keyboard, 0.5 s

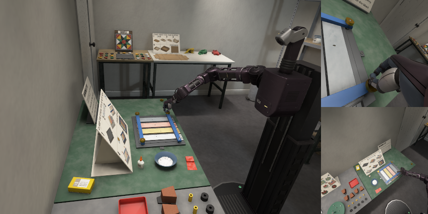R 98 716 1311, -1 100 -1, -76 0 65, 0, tips 20 47 95, 14 54 104, 6 37 56, -8 35 49, -18 35 45. Base. Camera 765, 3 46 89, 100 -7 0

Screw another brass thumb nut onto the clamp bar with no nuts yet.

> q29 z42 thumb -4 -25 0 index -1 9 1 middle 0 0 3 ring 0 0 4 little 0 1 2 B -1 0 0.0
